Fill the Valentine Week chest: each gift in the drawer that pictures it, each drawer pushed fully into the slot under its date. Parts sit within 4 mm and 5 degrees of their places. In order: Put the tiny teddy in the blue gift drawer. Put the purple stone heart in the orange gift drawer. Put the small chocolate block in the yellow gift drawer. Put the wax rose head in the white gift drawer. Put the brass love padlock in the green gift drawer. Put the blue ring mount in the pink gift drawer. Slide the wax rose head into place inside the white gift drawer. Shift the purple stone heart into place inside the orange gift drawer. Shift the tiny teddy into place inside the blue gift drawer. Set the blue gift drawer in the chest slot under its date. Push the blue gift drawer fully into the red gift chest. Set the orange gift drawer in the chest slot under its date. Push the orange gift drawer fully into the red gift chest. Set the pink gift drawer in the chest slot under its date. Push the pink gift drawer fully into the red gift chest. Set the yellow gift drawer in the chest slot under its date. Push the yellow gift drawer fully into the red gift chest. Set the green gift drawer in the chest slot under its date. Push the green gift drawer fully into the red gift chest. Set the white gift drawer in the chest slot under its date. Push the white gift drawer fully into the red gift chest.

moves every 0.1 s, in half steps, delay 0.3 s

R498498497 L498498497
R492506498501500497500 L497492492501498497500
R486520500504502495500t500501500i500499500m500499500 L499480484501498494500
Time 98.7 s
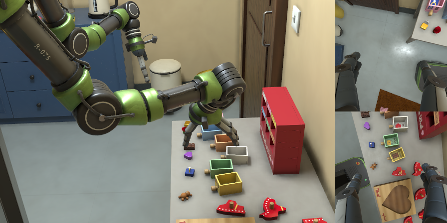C529 R518667508514596525599489487126t500425646i512574647m488574647e449605455 L463667646518596522514520403126t500575645i512426647m488426647e409609574

R471546503507502488500t500509500i500491500m500491500 L498460468501494487500
R453572505511504481500t500512500i500488500m500488500 L497438449503490479500
R437598506516506473500t500511499i500489499m500489499 L495420431503486472500
R423616508518506469500t500510499i500490499m500490499 L495404420503484465500
R419626508520508465500t500511500i500489500m500489500 L493394411502484463500
R417630509520508465500t500512500i500488500m500488500 L496388407501484461500
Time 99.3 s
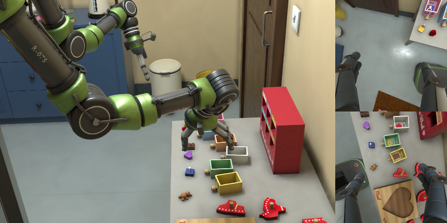C529 R514674509520594528598483486111t500435646i512563647m488563647e441609452 L464661641524594524519520404126t500575645i512426647m488426647e405612567

R423628508519506468500t500512500i500488500m500488500 L497386406500486464500
R437622506516506473500t500512500i500488500m500488500 L498386407497490466500
R455604504511504481500t500512500i500488500m500488500 L498386407494494470500
R473578499507502488500t500512500i500488500m500488500 L498386407492498474500
R487548499t500512500i500488500m500488500 L498390410492502477500
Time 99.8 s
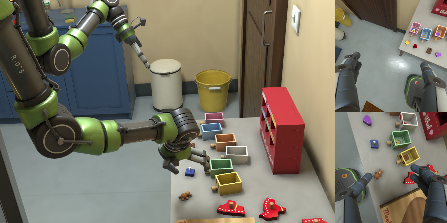C529 R500698511541583538591465478076t500452645i512546646m488546646e424614445 L463641625542586528533515407126t500575645i512426647m488426647e396615550

Rt500512500i500488500m500488500 L498396415490502478500
Rt500504499i500497499m500497499 L496412426492502481500
Rt500515496i500489498m500489498 L496430440493502486500
Rt500504500i500497500m500497500 L497452459496502491500
Rt500513497i500489498m500489498
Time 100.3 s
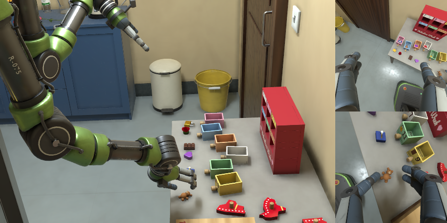C529 R496711512547579540588460475041t500471646i512529647m488529647e424614445 L464620608556579525536504407126t500575645i512426647m488426647e391615541

Rt500497502i500501501m500501501
Rt500495502
hold
hold
Rt500499500
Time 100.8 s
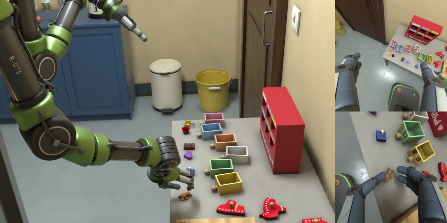C529 R496711512547579540588460475025t500479644i512522646m488522646e424614445 L463613601560577523535500406126t500575645i512426647m488426647e391614539

hold
hold
R496498498 L496498498
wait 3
R499502498
R498518501 L498498497
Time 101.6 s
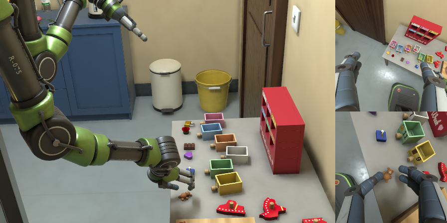C529 R496711511547579540588460475033t500474646i512524646m488524646e424614445 L463613601560577523535500406126t500575645i512426647m488426647e391614539

R498534501502502499500
R498542501
R498540501
R500528500
hold
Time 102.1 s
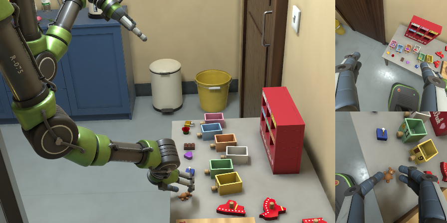C529 R495715512547579540588460475033t500474646i512524646m488524646e426613447 L463612601560577523535500406126t500575645i512426647m488426647e390614539

hold
Rt500507501i500492500m500492500
Rt500510501i500488500m500488500
Rt500510501i500488500m500488500
Rt500502499i500497499m500497499
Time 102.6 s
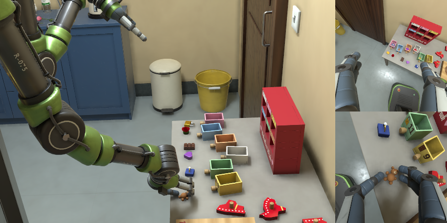C529 R495718512547578541588460474028t500478645i512523647m488523647e429612449 L463612601560577523535500406126t500575645i512426647m488426647e390614539

Rt500503498i500498499m500497498
hold
Rt500506499i500496500m500494499
Ri500497499m500494499
hold
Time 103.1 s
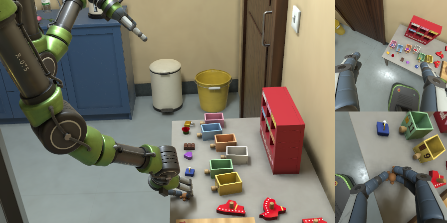C529 R496718512547578540588460474011t500486644i512514646m488516646e429612449 L463612601560577523535500406126t500575645i512426647m488426647e391614539

hold
R499486498t500504499i500499500m500493498
R499466498t500504498i500498500m500492498
R501434502t500506498i500497500
R507404507498502501500t500504498i500499500m500495498
R521382517497504502500
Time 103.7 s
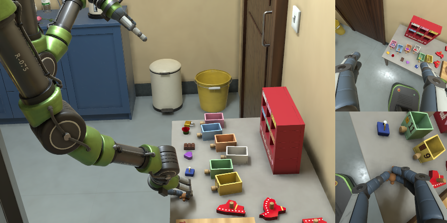C529 R496718512547578540588460475007t500489645i512510645m488515647e428613448 L463612601560577523535500406126t500575645i512426647m488426647e390614539

R537372531494504502500t500505498m500493498
R555370543492506503500t500506498i500499500m500492498
R564372553492508506500t500507497i500498499
R570374559492508506500t500506498i500499500
R571376561492508506500t500503499i500502500m500494498
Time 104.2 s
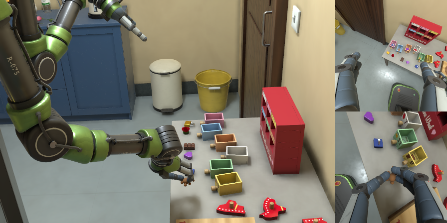C529 R499699515547580538588461474006t500489644i512509645m488515647e423614445 L463612601560577523535500406126t500575645i512426647m488426647e390614539

R571376561492508506500
R570376559492508506500
R570374559492508506500
R572376558490508507500
R573376559490508507500
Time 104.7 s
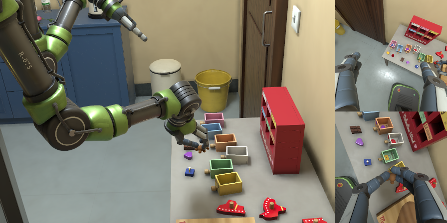C529 R511678525546583532588462472006t500489645i512509645m488515647e432611452 L463612601560577523535500406126t500575645i512426647m488426647e390614539

R573376559490508507500
R569380557492508506500
R564386553491508504500
R550406543
R538428532495506503500
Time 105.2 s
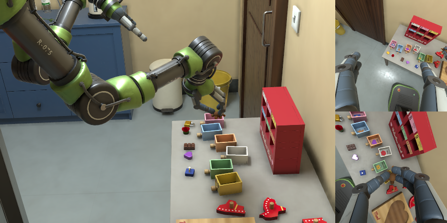C529 R527652537543587523588464469006t500489645i512510645m488515647e451600468 L463612601560577523535500406126t500575645i512426647m488426647e390614539

R522456519
hold
R503490501500500500500
hold
hold
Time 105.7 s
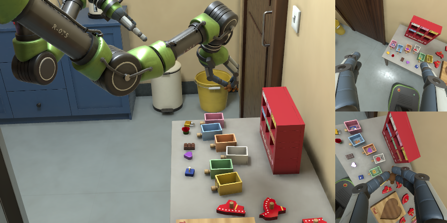C529 R536637545542589518588465467006t500489645i512510645m488515647e460591476 L463613601560577523535500406126t500575645i512426647m488426647e390614539

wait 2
B500503500
B500511500
L497498499 B500522500
B499534500
B499544500
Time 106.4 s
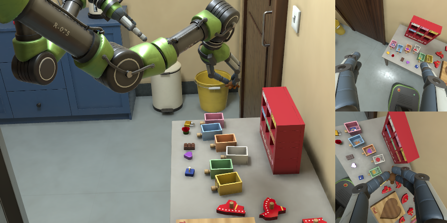C529 R536636545542589518588465467006t500489645i512510645m488515647e460591478 L463612602560577523535500406126t500575645i512426647m488426647e390614541

B499551500
R496498508 B499556500
B499558499
B499557499
B499553500
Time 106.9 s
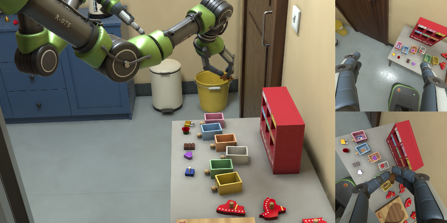C529 R532636566542589518588465467006t500489645i512510645m488515647e456591501 L459612623560577523535500406126t500575645i512426647m488426647e386614564

B499547500
B500539500
B500529500
B500517500
hold
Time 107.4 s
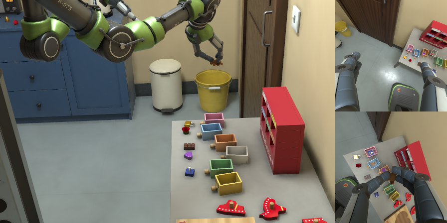C529 R528636594542589518588465467006t500489645i512510645m488515647e452591526 L455613651560577522535500406126t500575645i512426647m488426647e382614589

hold
hold
hold
hold
hold
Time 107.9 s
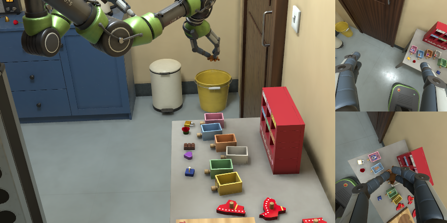C529 R527636599542589518588465467006t500489645i512510645m488515647e451591530 L454612656560577523535500406126t500575645i512426647m488426647e381614593

hold
hold
hold
hold
hold
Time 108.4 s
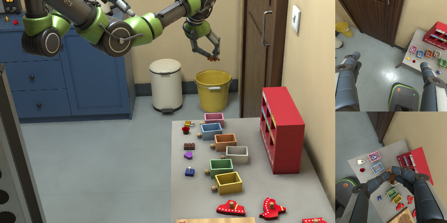C529 R527636600542589518588465467006t500489645i512510645m488515647e451591531 L454613657560577523535500406126t500575645i512426647m488426647e381614594

hold
hold
hold
hold
R498504497e503504501 L498504497e501506502
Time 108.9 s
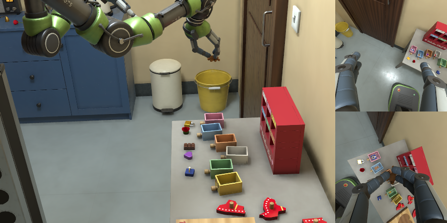C529 R527636599542589518588465467006t500489645i512510645m488515647e451591531 L454612656560577523535500406126t500575645i512426647m488426647e381614594

R498514497e503514501 L498514497e501516502
R498526497e503528501 L498526497e501528502
R498540497e503540501 L498540497e501542502
R499550498e503550501 L498550497e500552500
R499562498e500556500 L499562498e498558497
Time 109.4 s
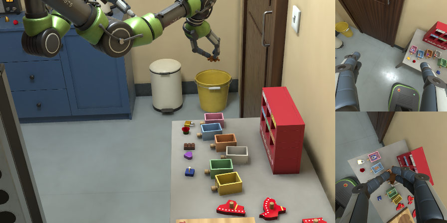C529 R527638600542589518588465467006t500489645i512510645m488515647e451593531 L454614656560577523535500406126t500575645i512426647m488426647e381616594

R498570497e500558500 L498570497e497558495
R498566497e500558500 L498566497e498558497
R498562497e500558500 L498562497e499558498
R498558497e503556501 L498558497e501558502
R498554497e503556501 L499556498e501558502
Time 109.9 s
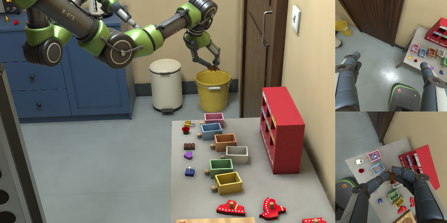C529 R527649600542589518588465467006t500489645i512510645m488515647e451603531 L454625656560577523535500406126t500575645i512426647m488426647e381626593

R499556498e503556501 L499556498e501558502
R499554498e503556501 L499554498e502558503
R499556498e503556501 L498556497e501558502
R498554497e501556502 L498554497e501558502
R498554497e501556502 L498554497e501558502
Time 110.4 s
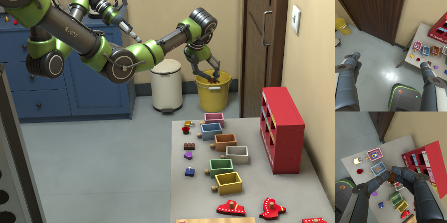C529 R527660600542589518588465467006t500489645i512510645m488515647e451614531 L454636656560577523535500406126t500575645i512426647m488426647e381637593

R498556497e501556502 L498556497e501558502
R499554498e501556502 L498554497e501558502
R499556498e501556502 L499556498e501558502
R499556498e501556502 L499556498e501558502
R498556497e501556502 L497556499e501558502
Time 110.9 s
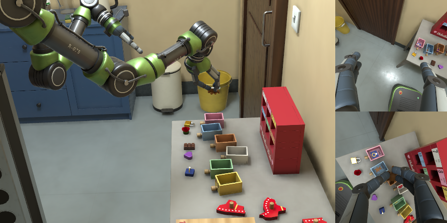C529 R527671599542589518588465467006t500489645i512510645m488515647e451625531 L454647656560577523535500406126t500575645i512426647m488426647e381649593

R498556497e501556502 L496556498e501558502
R498556497e501558502 L496556498e501558502
R499556498e501558502 L498556497e501560502
R499558498e501558502 L499558498e501560502
R497556499e501558502 L499558498e501560502
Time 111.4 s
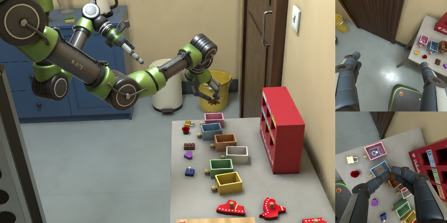C529 R527682599542589518588465467006t500489645i512510645m488515647e451637531 L454658656560577523535500406126t500575645i512426647m488426647e381660593

R497554499e501558502 L499554498e502560503
R496548498e501558502 L498548497e503560508
R498538497e503550501 L498538497e504554509
R498524497e503534501 L498526497e503538508
L499512498
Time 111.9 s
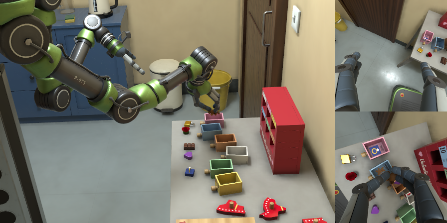C529 R527694600542589518588465467006t500489645i512510645m488515647e451648531 L454670656560577523535500406126t500575645i512426647m488426647e381671593

R499504498
hold
hold
R499508498
R498518501
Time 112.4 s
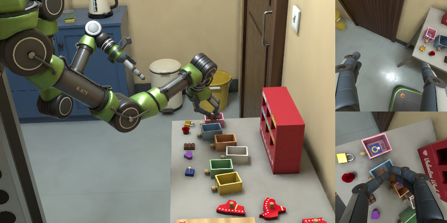C529 R527698600542589518588465467006t500489645i512510645m488515647e451652531 L454674656560577523535500406126t500575645i512426647m488426647e381676594

R499532503
R499542506
R499542503
R498534501
hold
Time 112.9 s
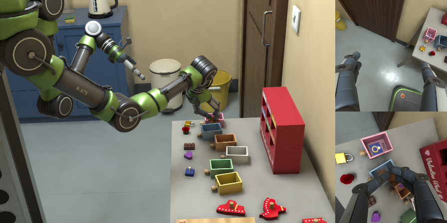C529 R527702600542589518588465467006t500489645i512510645m488515647e451652531 L454674656560577523535500406126t500575645i512426647m488426647e381676594

R499510498
hold
hold
hold
R499502498501498502500
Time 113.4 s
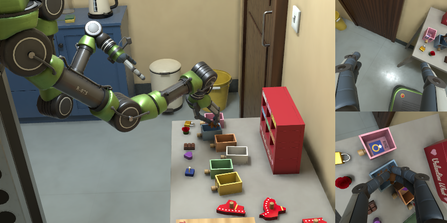C529 R527706601542589518588465467006t500489645i512510645m488515647e451652531 L454674656560577523535500406126t500575645i512426647m488426647e381676594

R498504497504498502500
R498512497508496504500
R498518497512494507500
R498524497513494508500
R496524498514494510500
R498520497512494507500
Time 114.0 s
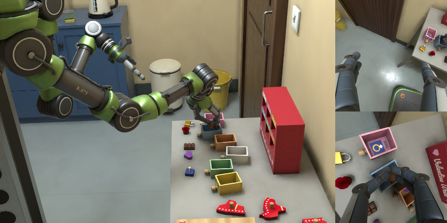C529 R527708601540589521589468468006t500489645i512510645m488515647e452652530 L454674656560577523535500406126t500575645i512426647m488426647e381676594

R499514498509496506500i500499500m500495499
Rt500501500i500499500m500498500
Rt500499500i500501500m500501500
Rt500498500i500503500m500502500
Rt500496500i500505500m500504500
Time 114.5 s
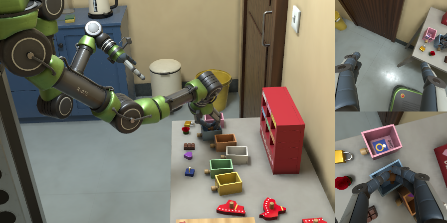C529 R527712601535589528591474469006t500489645i512509645m488515647e453652529 L454674656560577523535500406126t500575645i512426647m488426647e381676594

Rt500495500i500505501m500502500
Rt500495500i500505501m500501499
hold
Ri500503501
Rt500499501
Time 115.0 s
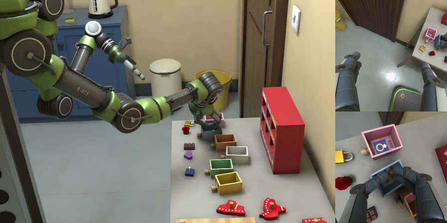C529 R527712601534589529592475469016t500483645i512515646m488518647e453652529 L454674656560577523535500406126t500575645i512426647m488426647e381676594

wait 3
R498484497t500499500
R497472495502502499500
R489462483503512498500
R477464469508522497500t500496500i500504500m500504500
R467472454509534496500t500488500i500513500m500512500
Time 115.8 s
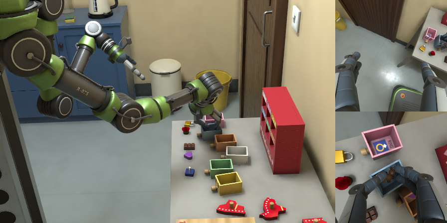C529 R527711601534589529592475469019t500481646i512517646m488518646e453652529 L454674656560577523535500406126t500575645i512426647m488426647e381676594

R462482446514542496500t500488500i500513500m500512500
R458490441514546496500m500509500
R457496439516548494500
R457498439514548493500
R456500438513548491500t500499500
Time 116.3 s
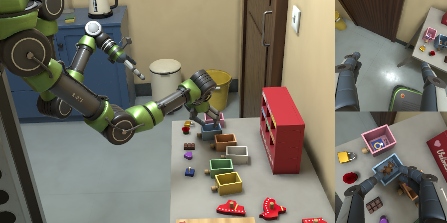C529 R522706594541587527584475452041t500470646i512528647m488528647e442663520 L454674656560577523535500406126t500575645i512426647m488426647e381676594

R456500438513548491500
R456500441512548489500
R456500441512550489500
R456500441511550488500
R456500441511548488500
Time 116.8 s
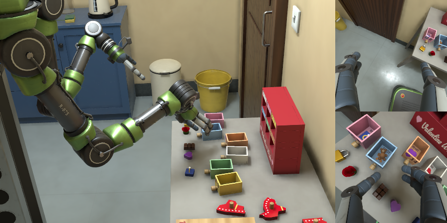C529 R515705583553583520563477426046t500468646i512531647m488531647e425672509 L454674656560577523535500406126t500575645i512426647m488426647e381676594

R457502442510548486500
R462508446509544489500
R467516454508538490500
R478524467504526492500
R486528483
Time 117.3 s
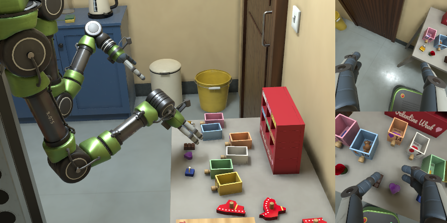C529 R507706571563577506534480408046t500468646i512531647m488531647e409676498 L454674656560577523535500406126t500575645i512426647m488426647e381676594

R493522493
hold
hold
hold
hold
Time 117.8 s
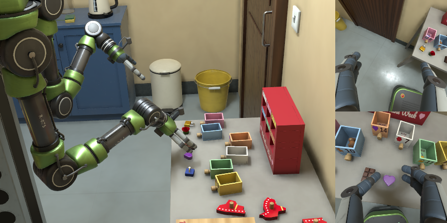C529 R504710567567575499520481404046t500468646i512531647m488531647e405676495 L454674656560577523535500406126t500575645i512426647m488426647e381676594

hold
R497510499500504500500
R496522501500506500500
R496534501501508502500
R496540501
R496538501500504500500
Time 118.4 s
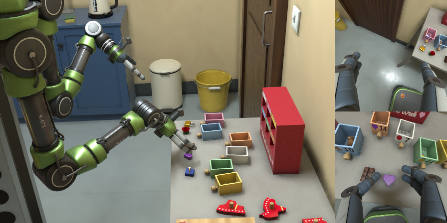C529 R503711566567575498519481404046t500468646i512531647m488531647e404676494 L454674656560577523535500406126t500575645i512426647m488426647e381676594

R497530499
R497518499
hold
hold
Rt500504500i500496500m500496500
